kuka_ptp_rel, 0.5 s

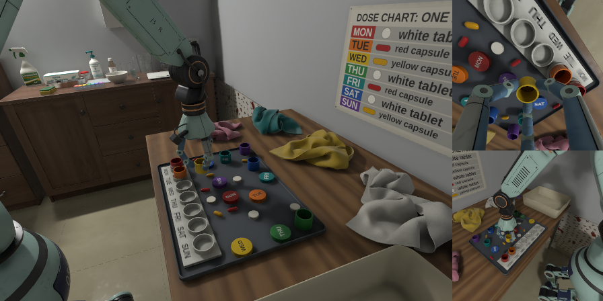R joints -5 20 113 -1 37 -84, 421 41 856, 1 1 -100, 0 100 1, 33, tips 0 -24 147, 21 12 146, -22 13 146. Torso joints 209. Camera 157 -511 1220, 47 74 -48, 83 -56 -6

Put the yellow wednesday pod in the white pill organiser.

PTP_REL {A1 -0.87, A2 -4.27, A3 10.91, A4 -0.49, A5 -6.61, A6 1.34}
GRIP(17.7)
SET_thumb({thumb_x 0.0, thumb_y -1.2, thumb_z -0.2})
SET_index({index_x 0.2, index_y -0.2, index_z -0.4})
SET_middle({middle_x -1.1, middle_y -0.2, middle_z 0.4})
